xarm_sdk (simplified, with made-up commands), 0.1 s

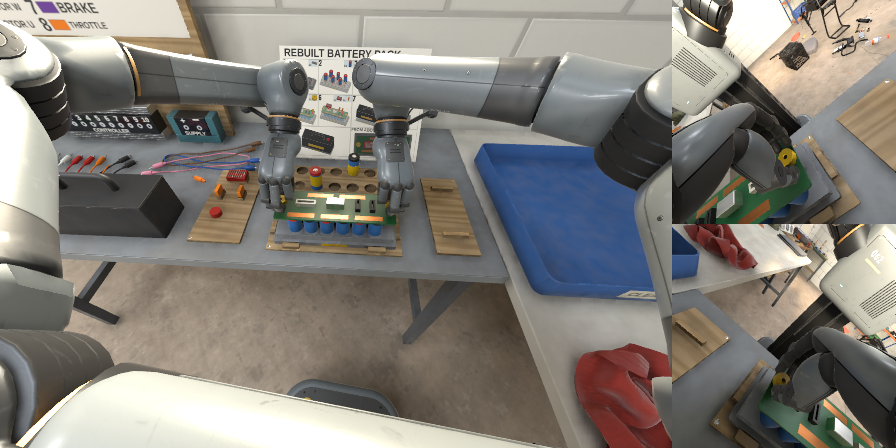R 510 -51 105, -1 0 -100, -98 -20 1, 16, tips 17 31 123, 25 63 125, 6 64 125, -13 40 64. L 485 194 106, -1 -1 -100, 100 3 -1, 30, tips 17 -24 124, 26 -70 124, 6 -70 125, -13 -40 67. Base. Head 9 52. Camera 126 12 497, 61 10 -78, 16 -99 0
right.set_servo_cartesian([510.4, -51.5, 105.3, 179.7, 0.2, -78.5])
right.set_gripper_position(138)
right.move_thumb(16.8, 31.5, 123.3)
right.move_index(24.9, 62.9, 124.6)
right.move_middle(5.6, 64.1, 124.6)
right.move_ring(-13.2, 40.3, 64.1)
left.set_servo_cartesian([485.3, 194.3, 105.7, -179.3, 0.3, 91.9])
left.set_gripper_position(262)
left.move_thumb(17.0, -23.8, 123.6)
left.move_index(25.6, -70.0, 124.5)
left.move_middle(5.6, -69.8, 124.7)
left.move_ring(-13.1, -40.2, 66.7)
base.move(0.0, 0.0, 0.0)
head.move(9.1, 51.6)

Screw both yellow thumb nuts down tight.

right.set_servo_cartesian([508.8, -50.7, 106.1, 179.7, 0.2, -84.5])
right.set_gripper_position(5)
right.move_thumb(20.3, 60.9, 110.3)
right.move_index(24.0, 48.0, 119.1)
right.move_middle(5.6, 48.6, 117.6)
right.move_ring(-13.2, 40.3, 61.1)
left.set_servo_cartesian([484.8, 194.4, 106.1, -179.3, 0.3, 91.9])
left.move_thumb(16.9, -24.0, 123.5)
left.move_index(25.8, -69.8, 124.4)
left.move_middle(5.6, -69.7, 124.7)
left.move_ring(-13.2, -39.9, 66.5)
